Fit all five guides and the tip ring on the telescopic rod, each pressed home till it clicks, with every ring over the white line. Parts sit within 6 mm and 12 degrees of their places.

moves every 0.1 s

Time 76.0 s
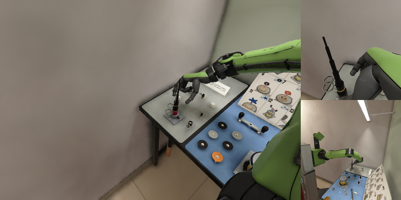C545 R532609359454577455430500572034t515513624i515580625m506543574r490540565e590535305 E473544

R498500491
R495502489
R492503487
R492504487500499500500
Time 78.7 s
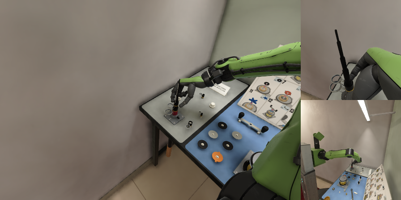C545 R528612355454576454429500571015t515524624i515565626m506543574r490540565e590535305 E473544

Ri500495500
Rt500504500i500494500
Rt500504500i500499499
Rt500504500i500500499
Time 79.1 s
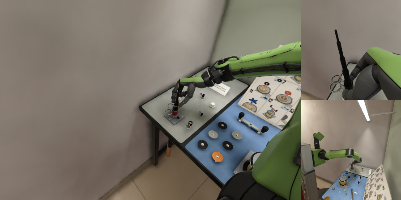C545 R528612355454576454429500571009t515529624i515563626m506543574r490540565e590535304 E473544

Rt500504500
Rt500504500
Rt500504500
Rt500507498i501492498m500500499
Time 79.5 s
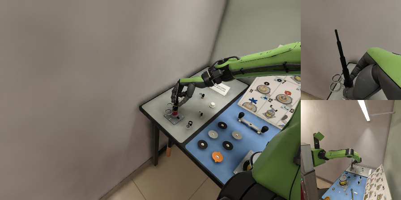C545 R528612355454576454429500571007t515532625i515564625m506543574r490540565e590535305 E473544

Rt502515495i503482494m500500497r500500497
Rt503523491i505475490
Rm500500497r500500497
Rt503523491i500476490m500500497r500500497
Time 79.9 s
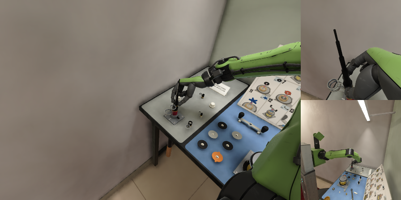C545 R528612355454576454429500571000t512535623i530556624m506544571r490540562e589535304 E473544

Rt507523491i491478489m500500497
R499499495t509522491m500500497r500500497
Rt513522492i496479490m500500497r500501497
Rt516523491i500483493m500500497
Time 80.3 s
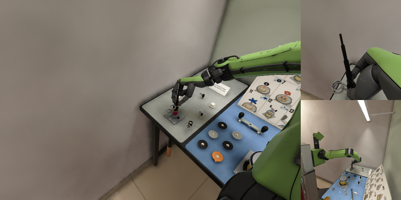C545 R527610355454576454429500570001t512533624i516556623m506544567r490541558e590535305 E473544

Rt510523491i502482492m500500497r500501498
hold
Rt498519492m500501498r500501498
R505505499
hold
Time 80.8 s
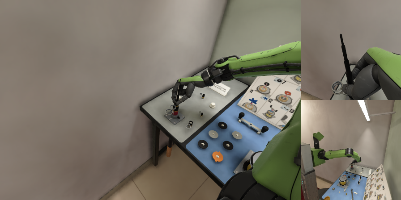C545 R527610355454576454429500570000t520537623i518554623m506545563r490542556e591535305 E473544

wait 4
Rt499511496i501491496
Rt500501500i500499500
Rt500499500i500501500
Rt499497500i499502500
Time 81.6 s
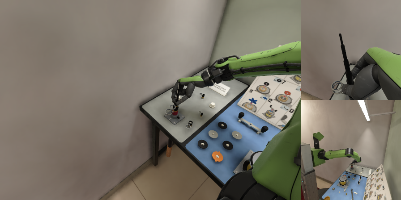C545 R527611355454576454429500570000t521536623i518556623m506545563r490542556e590535305 E473544

Rt499496500i499504501
Rt498490500i499509501m500499502r500499502
Rt497490501i498515503m500499506r500499505
Rt496492501i497518503r500498506
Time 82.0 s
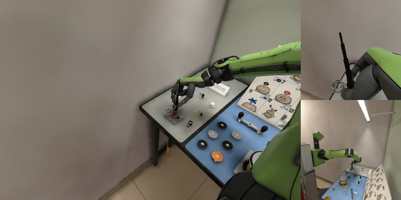C545 R527611355454576454429500570010t518526624i519559622m506543567r490541559e590535305 E473544

Ri495521504m500500506r500499506
Ri494520502m500500505r500500505
Ri498500500m500500504r500500504
R499497493t499500500i501493500
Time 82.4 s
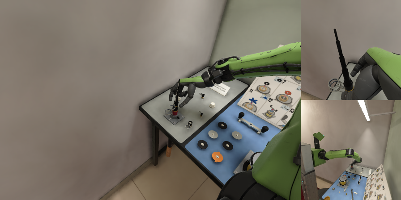C545 R528612355454576454429500571022t516523624i513577626m507543573r490540565e590535304 E473544

Ri502491500
Rm500500501
R501499496
hold
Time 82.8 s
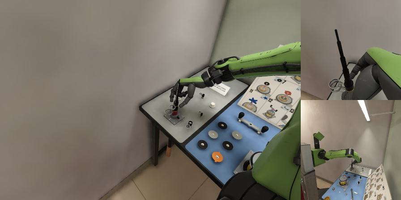C545 R528612355454576454429500571018t515523624i515571626m507543574r490540566e590535304 E473544

hold
hold
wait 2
R500500495
R500501495500501500500
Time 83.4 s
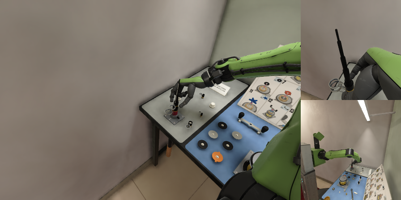C545 R528612355454576454429500571018t515523624i515571626m507543574r490540566e590535305 E473544

hold
hold
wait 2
Rt500503500i500495500
Rt500504500i500494500
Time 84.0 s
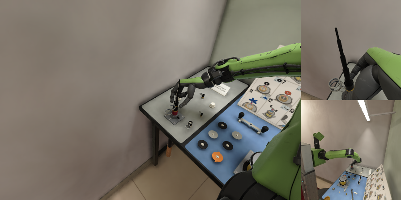C545 R528613355454576455430500571016t515525624i515568626m507543574r490540566e590536304 E473544

Rt500504500i500494500
Rt500504500i500494500
Rt500504500i500494500
Rt500504500i500499499
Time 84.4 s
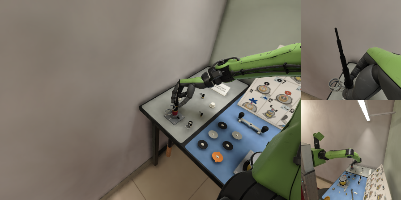C545 R528613355454576455430500571009t515530624i515563626m507543574r490540566e590536304 E473544

Rt500504500i500499499
Rt500504500
Rt500504499i501492499
Rt501513496i503482495m500500497r500500498
Rt502522491i505474490r500500497
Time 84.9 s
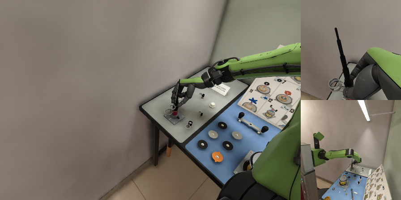C545 R528613355454576455430500571006t515532624i515563626m507543574r490540566e590536304 E473544

Rt502523491i505473489m500500497
Rt502524490i504473488m500500497r500500497
Rt502524491m500500497r500500497
Rm500500497
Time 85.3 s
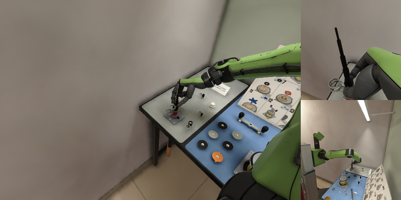C545 R528613355454576455430500571005t515533624i517561626m507544569r490540561e590536304 E473544

Rm500500497r500500497
Rt502517494i502480492m500500497
Rt501510497i500486496m500500497r500501497
Rt502510497m500500497
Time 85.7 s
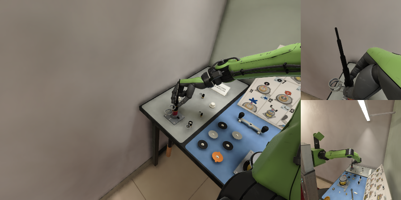C545 R528613355454576455430500571005t515532624i516562626m507544565r490541558e590536304 E473544

Rt502512497i501485495r500501498
Rt502511497i502486495m500501498r500501499
Rt502514496i503483494
Rt502516494i503481493r499502499
Rt502519493i504479492
Rt502521492i504477491
Rt503524491i505473489
R500495495e505505498
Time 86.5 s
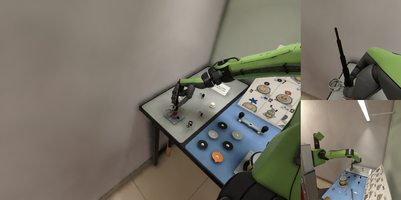C545 R528613355454576455430500571005t516533624i515561626m507545563r489543556e590536304 E473544

R500489495e505499498
R501481495e505492498
R501473495e505486498
R500468494t503524491i505475489e504483498
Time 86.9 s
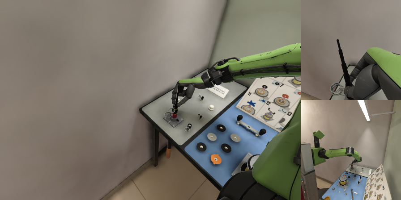C545 R527613355454576454430500571000t514536623i516557625m507545563r489543556e590536304 E473544

R500468495e504483498
R502466496e504483498
R502467496t508522491e504483497
R501470494e505485498
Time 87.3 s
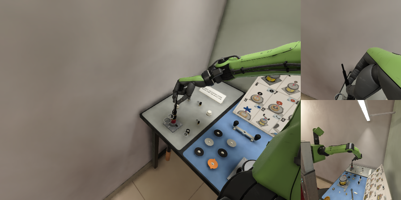C545 R528611356454576454430500571000t512543621i517553624m507545563r489543556e589535304 E473544

R499472491t506516493i504479490e505485498
R498473490t505512495i503485493e505486498
R498474490t504508498i502488495m500500501r500499501e505486498
R499476490t505508497i502487494e506487498
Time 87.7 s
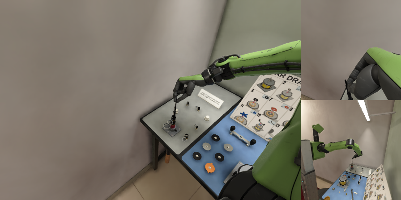C545 R527610355454576454430500571000t511544621i517551624m507545563r489543556e589534304 E473544

R500475492t504496503i500502501m499499511r501497510e506487498
R500475492t504499501i500498499m499499509r501498508e506487498
R500478493m500500505r500499504e506488498
R500488493t504505499i501495498m500500499e506493498
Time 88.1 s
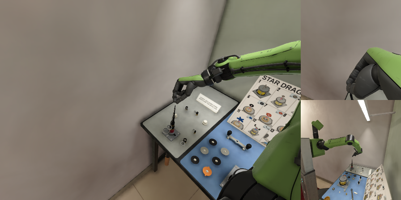C545 R527611355454576454430500571000t512542622i517552624m506544572r490541564e589535304 E473544

R500495494t503500502i500500502m500500503r500500502e506501498
Rm500500503
Rt503501501i500498500r500500503
Rt503510497i502488496m500500499r500499500
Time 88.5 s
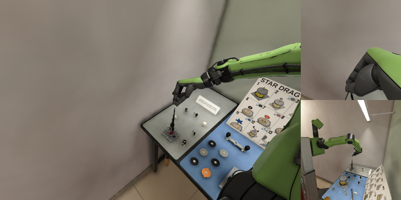C545 R527612355454576455430500571000t513541624i517553626m506543574r490540565e589535304 E473544

R500499495t503520492i503480491m500500497r500500497
Rt504526488i505474487
Rm500500497r500500497
Rt505523489i503477488m500500497r500500497
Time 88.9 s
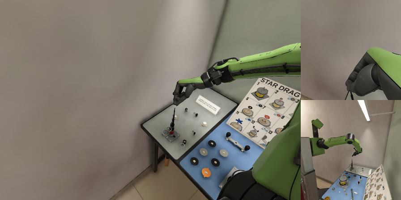C545 R527613355454576455430500571000t511544623i517550625m506544570r490540562e589535304 E473544

Rt506522489i505478488m500500497
R500497495t506521489i505479489r500500498
R501494497501498499500t505509494i503490495m500499500r500500501
R501489499503495498500t504487500i501513501m500500504r500500504
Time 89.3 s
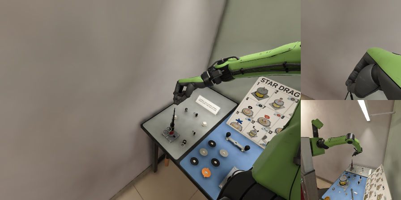C545 R527611355455577454428500570000t511543622i519550625m506543568r490540561e589535304 E473544

R501482501505491496500t503472501i499528502m500500506r500500506
R501477502507488495500t501472502i498526502
R501474502507486495500i498518500
R501474501507487495500t501494500i499506499
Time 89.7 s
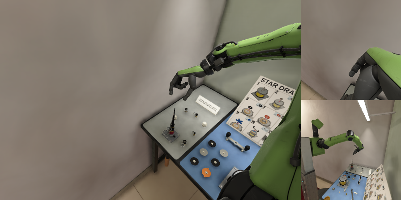C545 R529603358469584455417499556030t513515624i517578626m506543574r490540566e583527306 E473544

R500478500505490496500i499501499
R500485498503493497500
R500492496t500501501i499499500
Rt500501501
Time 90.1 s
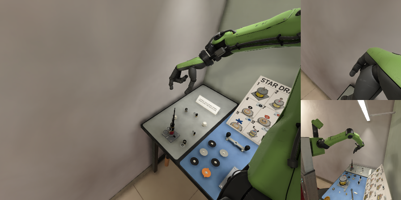C545 R529597359475586456413500549030t514515624i516578626m506543574r490540566e579522307 E473544

R500500495500500500500
Ri500499500
Rt501501500
hold
R500500494
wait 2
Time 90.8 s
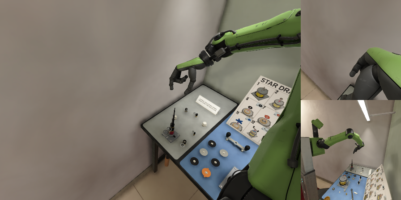C545 R529598359475586456413500549028t515517624i515577626m506543574r490540566e579522307 E473544

R500500495
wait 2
R499501495
R499504495e506515500
R500510495e506521500
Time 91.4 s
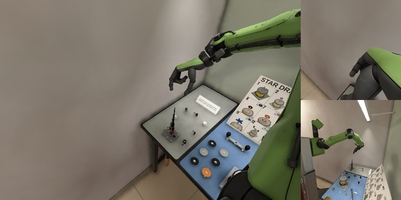C545 R529598359475586456413500549028t515517624i515577626m506543574r490540566e579522308 E473544

R500515495e506527500
R500520496e506530501
R500525495e506534501
R500527495e507535501
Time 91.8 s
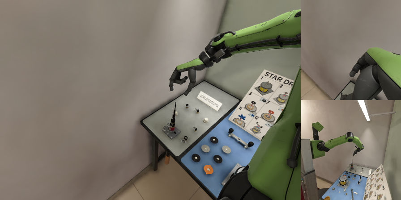C545 R529599359475586456413500549028t515517624i515577626m506543574r490540566e579521308 E473544

R500525495e507534501
R500524496e506533500
R500522496e506533500
R500522496e506532500
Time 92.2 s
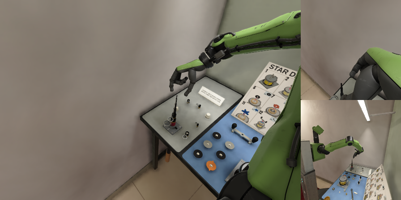C545 R529599359475587456413500549028t515517624i515577626m506543574r490540566e579522308 E473544

R500523496e506533500
R500523496e506533500
R500522495e506532500
R499521495e506532500
